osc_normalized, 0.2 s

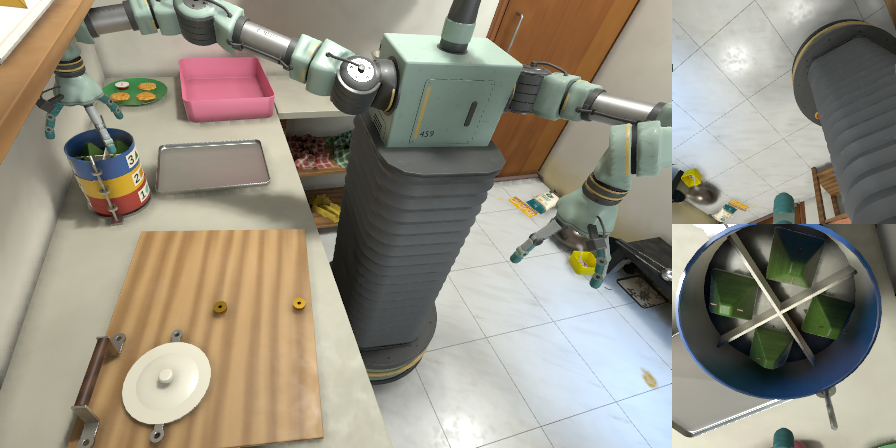R -60 -821 209, -1 0 -100, -81 -59 1, 142, tips 0 -91 141, 79 45 141, -79 45 141. L 438 113 237, 0 0 -100, 0 -100 0, 142, tips 0 82 147, 71 -41 147, -71 -41 147. Base. Camera 824 -444 732, -70 20 -69, 18 98 10

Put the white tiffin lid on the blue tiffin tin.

[-0.002, 0.004, 0.086, 0.000, 0.000, 0.000, -1.00, 0.000, 0.000, 0.000, 0.000, 0.000, 0.000, 0.000, 0.000, 0.000, 0.000, 0.000, 0.000, 0.000, 0.000, 0.000, -1.00, 0.000, 0.000, 0.000, 0.000, 0.000, 0.000, 0.000, 0.000, 0.000, 0.000, 0.000, 0.000]
